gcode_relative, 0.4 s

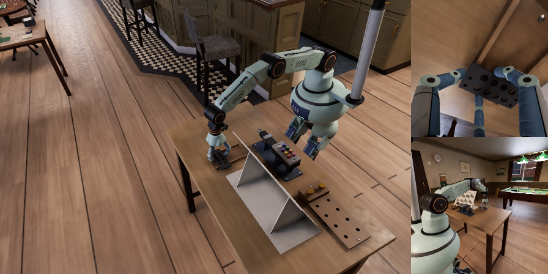R 664 70 22, 1 0 -100, 5 100 0, 61, tips 0 -37 146, 35 19 146, -35 19 146. Base. Camera 1092 913 1003, -30 -68 -67, -88 47 -8

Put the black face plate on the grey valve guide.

G91 G1 X-1.9 Y0.1 Z20.6 A0.0 B0.0 C0.0 S45.8
